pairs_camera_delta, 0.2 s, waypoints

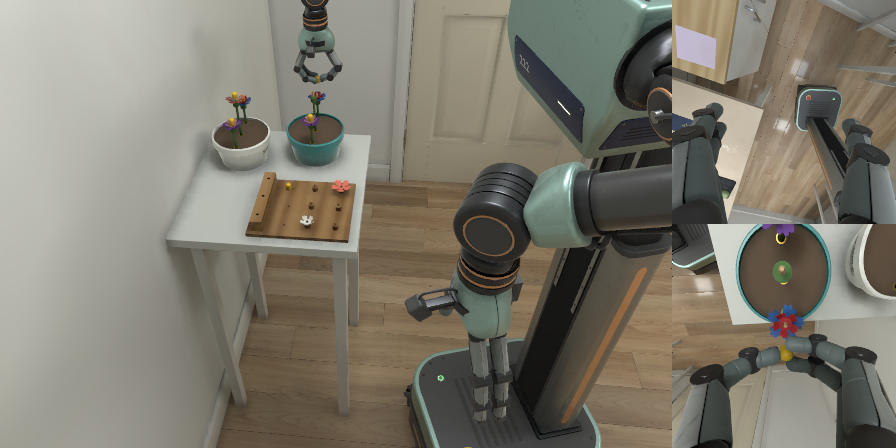R -45 -368 1474, 3 72 69, -99 -6 10, 4, tips 0 -12 129, 12 9 131, -12 9 130. L 157 158 688, 3 72 69, -19 -68 71, 126, tips 0 75 145, 12 -74 147, -12 -74 147. Base. Camera 931, -2 -72 -69

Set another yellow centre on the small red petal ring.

R: position x=+1 y=+3 z=+3 rotation rx=+0.2 ry=+0.3 rz=+0.2 grip=-3 thumb thumb_x=+0 thumb_y=+1 thumb_z=-1 index index_x=+0 index_y=-2 index_z=-1 middle middle_x=+0 middle_y=-1 middle_z=-1 | L: position x=+0 y=+0 z=+0 rotation rx=+0.1 ry=+0.0 rz=+0.0 | base forward=+0 left=+0 turn_left=+0.0
